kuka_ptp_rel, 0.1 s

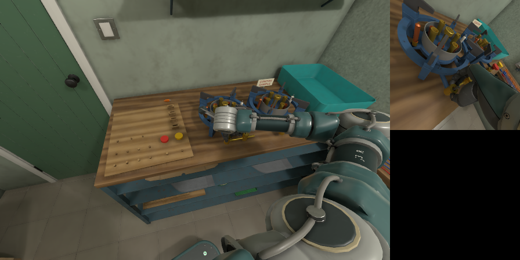R joints 55 78 -71 126 41 -97 115, 422 -367 69, 0 0 -100, 39 -92 0, 17, tips 10 31 124, 24 62 125, 7 64 125, -10 42 56, -22 42 51. Torso joints 723. Base. Head -28 48. Camera 122 -42 582, 59 -31 -75, -47 -88 0

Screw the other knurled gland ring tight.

PTP_REL {A1 -0.16, A2 -1.51, A3 0.77, A4 -1.37, A5 1.59, A6 -3.30, A7 4.46}
GRIP(1.9)
